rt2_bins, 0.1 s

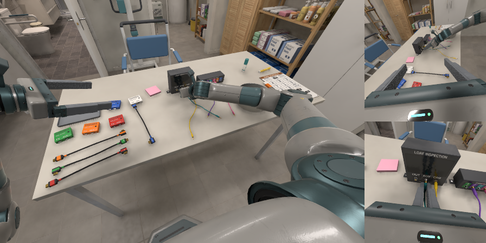R 764 -342 30, 81 -5 -58, -6 -100 0, 10. L 590 65 259, 35 -82 -45, -93 -36 -6, 128. Base. Camera 126 -34 555, 60 -28 -75, -42 -91 0

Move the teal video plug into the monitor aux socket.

0 135 127 128 128 127 128 255 128 128 128 128 128 128 0 128 128 128
